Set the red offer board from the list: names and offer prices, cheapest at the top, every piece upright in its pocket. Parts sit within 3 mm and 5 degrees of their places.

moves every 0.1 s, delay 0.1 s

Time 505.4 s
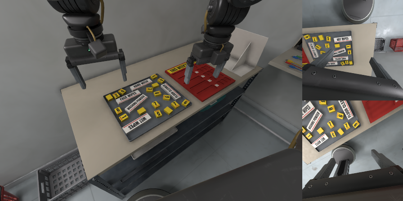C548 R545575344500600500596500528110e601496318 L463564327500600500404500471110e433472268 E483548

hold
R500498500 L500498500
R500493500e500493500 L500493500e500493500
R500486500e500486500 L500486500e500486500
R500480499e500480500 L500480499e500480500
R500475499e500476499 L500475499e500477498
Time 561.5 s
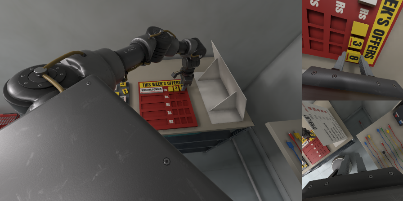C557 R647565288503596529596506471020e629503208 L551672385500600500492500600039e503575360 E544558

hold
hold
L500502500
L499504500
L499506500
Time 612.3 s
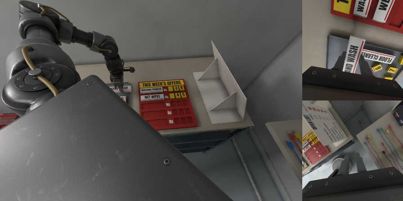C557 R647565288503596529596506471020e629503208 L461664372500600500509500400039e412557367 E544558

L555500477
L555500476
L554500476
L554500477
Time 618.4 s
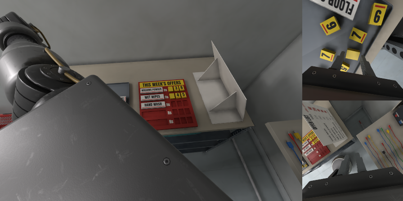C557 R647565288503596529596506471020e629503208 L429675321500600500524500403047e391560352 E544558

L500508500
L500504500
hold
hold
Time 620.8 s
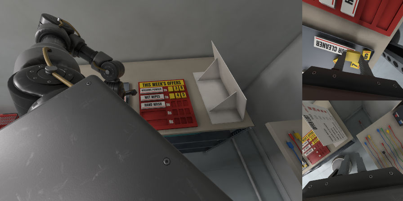C557 R647565288503596529595506471020e629503208 L464664337500600500519500402039e418568368 E544558

L556500520e555506518
L556500519500503500500e555503515
L556500518e554502512
L556500516500502500500e553502508
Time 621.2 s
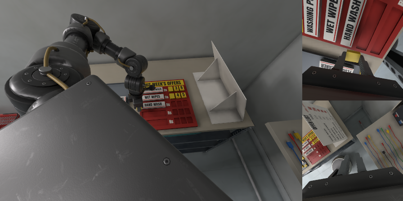C557 R647565288503596529595506471020e629503208 L489664345500600500515500401039e439570374 E544558

L556499515501503500500
L558499514501503499500
L558500513500503499500
L557501512
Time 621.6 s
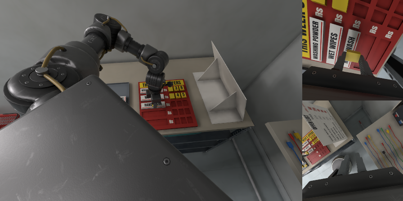C557 R647565288503596529595506471020e629503208 L512664351500600500511500401039e460571375 E544558

L556502511500502500500
L551505509501502500500
L544508507501502499500
L531513505
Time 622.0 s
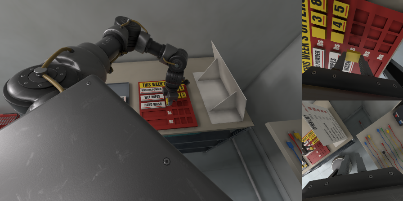C557 R647565288503596529595506471020e628503208 L530666354500600500509500400039e478572371 E544558

L517516503500501499500
L506515501500501500500
L501510500
L500505500
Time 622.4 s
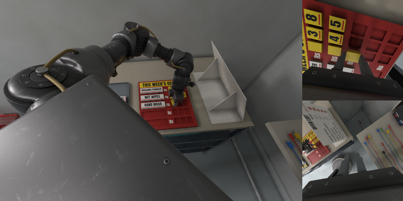C557 R647565288503596529596506471020e629503208 L535672354500600500508500400039e483576369 E544558

hold
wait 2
L499500500
hold
hold
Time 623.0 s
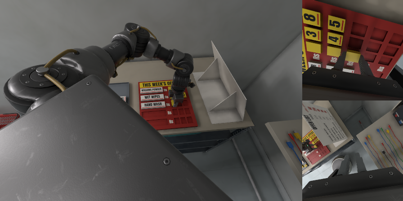C557 R647565288503596529596506471020e629503208 L534672354500600500508500400039e482576369 E544558

hold
L499500500
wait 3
L499501499
L499503499500500499500
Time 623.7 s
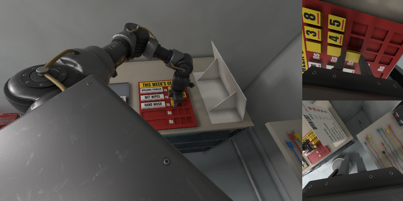C557 R647565288503596529595506471020e629503208 L534672354500600500508500400039e482576369 E544558

L499505500
L499506500
L500506500
L499506500
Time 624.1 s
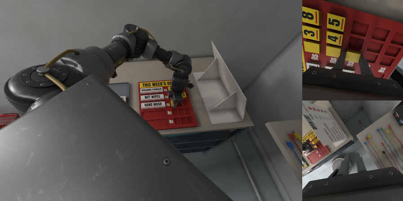C557 R647565288503596529596506471020e629504208 L534674354501600500508500400039e482577369 E544558

hold
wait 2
L499501500500500500510
L499501500500500500509
hold
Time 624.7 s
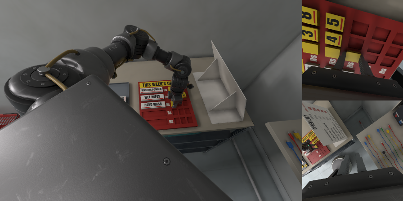C557 R647565288503596529595506471020e629503208 L534675355501600500508500400040e481578369 E544558

hold
L500494500
L499484500
L491477502500499500500
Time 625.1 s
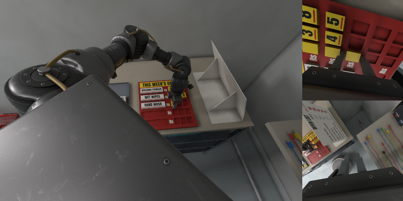C557 R647565288503596529595506471020e629503208 L534673354501600500508500400048e481576369 E544558

L477475505500497500500
L461480508500496500500e462482513
L450486511500496500500e453486511
L443493512499496501500e447490508
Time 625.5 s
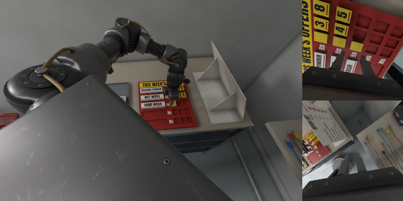C557 R647565288503596529595506471020e628503208 L523665357501600501512500401048e467570374 E544558

L442497513499496501500
L442499512499496500500
L442499512500496500500
L443500512500496500500
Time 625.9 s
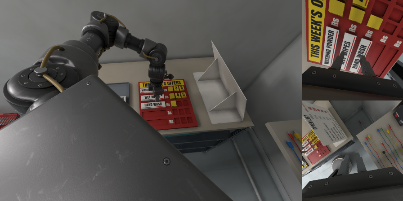C557 R647565288503596529596506471020e629504208 L500664362501600500517500402048e444567375 E544558

L442500512500496501500
L442500512500496501500
L442500512500496500500
L442500512500495500500
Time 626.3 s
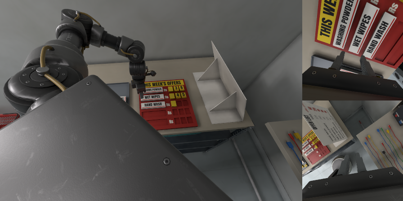C557 R647565288503596529596506471020e629504208 L474664368501600500524500403048e421564370 E544558

L442500512500495500500
L442500512500496500500
L442500513500496500500
L443500512500496500500
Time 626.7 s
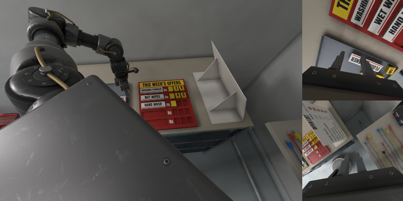C557 R647565288503596529596506471020e629504208 L454664372501600500529500404048e403559361 E544558

L442500512500496501500
L442500512500496501500
L442499513500496500500
L442499512500495500500
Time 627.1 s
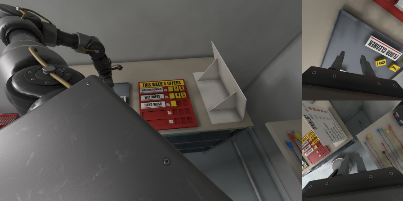C557 R647565288503596529596506471020e629504208 L428664378500600500535500406048e391553352 E544558

L443500512501495500500
L443501512501496500500e485493484
Re500501500 L442501513500496500500e487496486
L446503511500496500500
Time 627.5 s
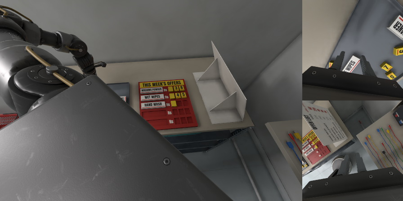C557 R647564288503596529595506471020e629503208 L408664383500600500540500408048e384549346 E544558

L451506511500496500500
L461511508500497501500
L473513506
L485513504501499500500
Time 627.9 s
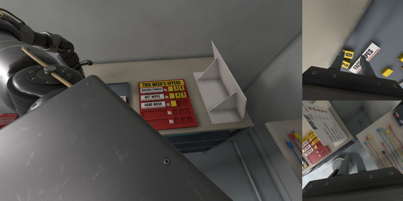C557 R647565288503596529596506471020e629504208 L390667387500600500544500410048e385551347 E544558

L493511501501499500500
L498508500
hold
hold
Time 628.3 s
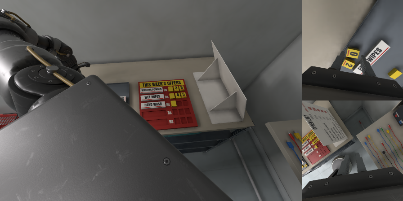C557 R647565288503596529595506471020e629504208 L387671387500600500545500411048e386552348 E544558

hold
hold
hold
L501500500
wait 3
L501499500
hold
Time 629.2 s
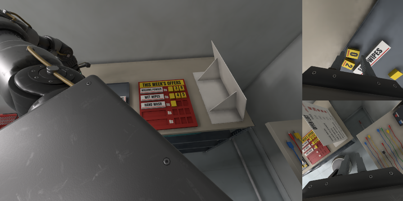C557 R647565288503596529596506471020e629504208 L388671387500600500545500411048e386552348 E544558

hold
L500500499500499500500
hold
hold
hold
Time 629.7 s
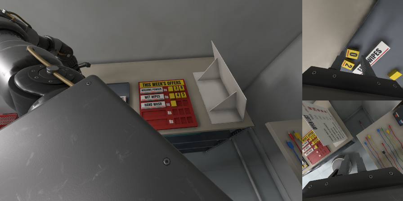C557 R647565288503596529596506471020e629504208 L388671387500600500546500411048e386552348 E544558

hold
hold
hold
L499500499500499500500
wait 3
L500504500
L499509500
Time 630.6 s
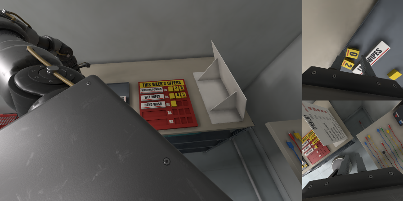C557 R647565288503596529595506471020e629504208 L388671387500600500546500411048e386552348 E544558

L499511500
L500509500
L501505498
L503502496
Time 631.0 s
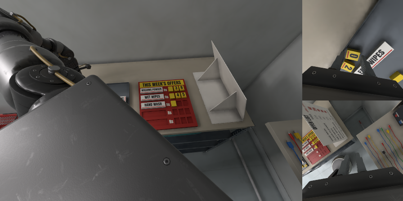C557 R647565288503596529596506471020e629504208 L387675387500600500546500411048e388554350 E544558

L504500492
L505500491
L504501493
L502503497
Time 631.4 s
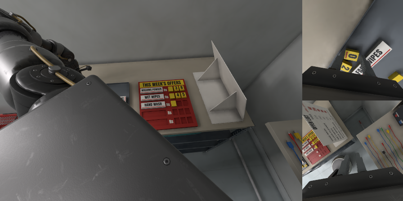C557 R647565288503596529595506471020e629504208 L389675384500600501546500411048e387553349 E544558

L499503499
L499503500
hold
hold
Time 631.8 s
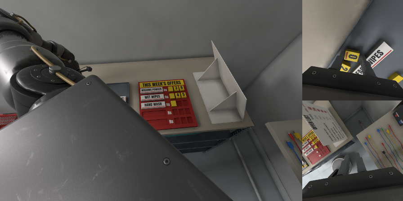C557 R647565288503596529596506471020e629504208 L389677384500600500547500411048e388554349 E544558

hold
L501500500500500500484
hold
L500500500
hold
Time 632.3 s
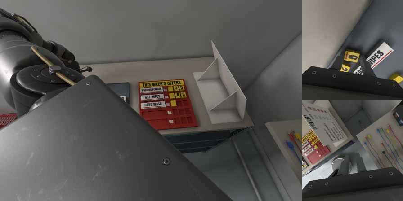C557 R647565288503596529596506471020e629504208 L389677384500600500547500411039e388554349 E544558

hold
L500500500500500500492
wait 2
L500489500
L502479499500499500500
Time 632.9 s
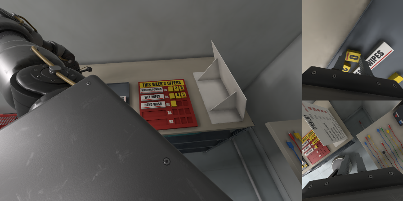C557 R647565288503596529595506471020e629504208 L389676384500600500546500411039e387553349 E544558

L509473498500493500500
L519475496500487500500
L530481495500483500500
L539487495499480500500
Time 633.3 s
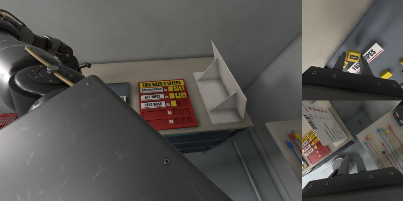C557 R647565288503596529595506471020e629504208 L394667383500600501557501418039e383548344 E544558

L544492494499479500500
L545495493500479500500
L545498492500480500500
L545500492500480500500
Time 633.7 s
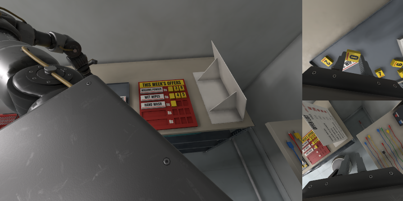C557 R647565288503596529596506471020e629504208 L411664380500600501578501437039e385550347 E544558

L545500493500479500500
L545500493500479499500
L545500493499479499500
L545500493499479500500
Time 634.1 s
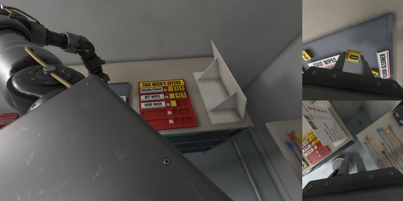C557 R647565288503596529595506471020e629504208 L429664377500600501592500462039e391553353 E544558

L545500493500479500500
L545500492500479500500e527508521
L544500492500480500500
L546499494500479500500
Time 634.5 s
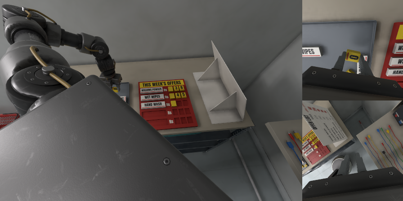C557 R647565288503596529596506471020e629504208 L447664374500600500599500490039e402557361 E544558

L545500492500479500500
L545500493500479500500
L544500493500479500500
L545499492500479500500
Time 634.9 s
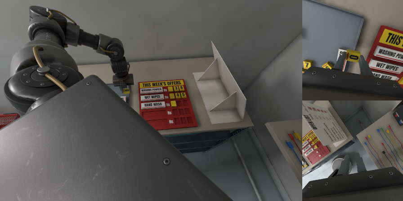C557 R647565288503596529595506471020e629504208 L464664371500600500598500518039e415562368 E544558

L545499492500479500500
L546500493500479500500e544508514
L545500493500479500500e544507512
L544500493500479500500e544505510
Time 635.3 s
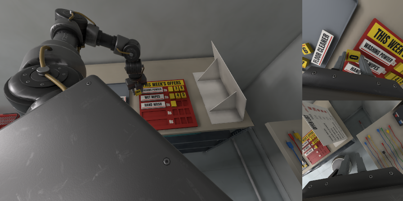C557 R647565288503596529595506471020e629504208 L483664368500600500589500546039e432565373 E544558

L545499493500479500500e544508507
L545500493500479500500e544508505
L545500492500479500500
L545500492500479500500
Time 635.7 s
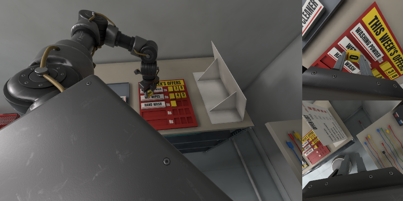C557 R647565288503596529595506471020e629504208 L500664365500600500572500569039e450568375 E544558

L545500492500479500500
L544500492500480500500
L544500493500480500500e543501496
L545499493500479500500e545495495
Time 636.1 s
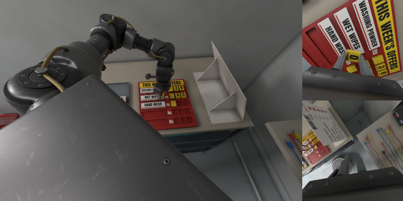C557 R647565288503596529595506471020e629504208 L521664361499600500546500589039e467571374 E544558

L545499493500479500500e545497492
L545500493501479500500e543502489
L544502492501480500500e542506486
L543503492500480499500e539507485
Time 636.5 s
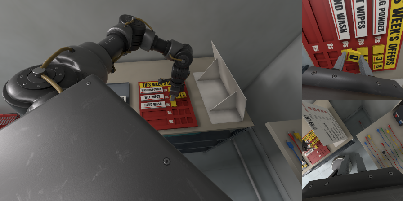C557 R647565288503596529595506471020e629504208 L536664359499600500522500598039e485571370 E544558

L539506493500481499500
L533509495500483500500
L523513497500488500500
L513515498501492499500
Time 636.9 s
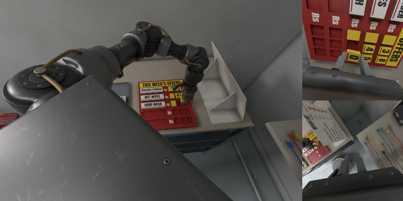C557 R647565288503596529595506471020e629504208 L551667356499600499497501600039e498574363 E544558

L504514499501496499500
L501510500
L500505501500500500500
hold
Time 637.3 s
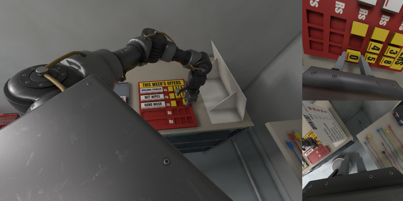C557 R647565288503596529596506471020e629504208 L553672356500600500492500600039e499577361 E544558

hold
hold
hold
L499499500
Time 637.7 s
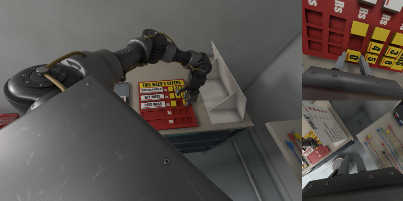C557 R647565288503596529595506471020e629504208 L553672356500600500492500600039e499577361 E544558

hold
L501502500
L502504499
L501506499
